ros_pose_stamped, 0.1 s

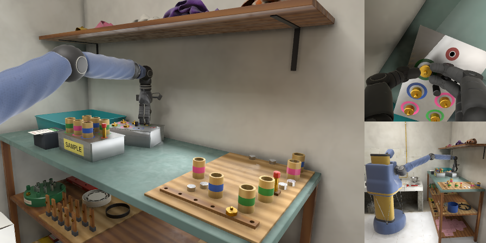R 750 -1037 93, 3 -3 -100, -85 53 -5, 18, tips 0 -21 159, 15 19 161, -15 19 161. Base. Camera -522 -526 372, 85 -49 -19, -50 -87 2
pose: {position: {x: 0.7496, y: -1.0373, z: 0.0931}, orientation: {x: -0.483, y: 0.875, z: -0.022, w: 0.008}}
gripper: {position: 0.0179}
thumb: {thumb_x: 0.0000, thumb_y: -0.0214, thumb_z: 0.1592}
index: {index_x: 0.0152, index_y: 0.0188, index_z: 0.1607}
middle: {middle_x: -0.0152, middle_y: 0.0191, middle_z: 0.1606}
base: {forward: 0.0000, left: 0.0000, turn_left: 0.000}

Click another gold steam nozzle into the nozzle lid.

pose: {position: {x: 0.7495, y: -1.0377, z: 0.0949}, orientation: {x: -0.483, y: 0.875, z: -0.022, w: 0.008}}
gripper: {position: 0.0031}
thumb: {thumb_x: 0.0000, thumb_y: -0.0114, thumb_z: 0.1542}
index: {index_x: 0.0152, index_y: 0.0098, index_z: 0.1567}
middle: {middle_x: -0.0152, middle_y: 0.0101, middle_z: 0.1566}
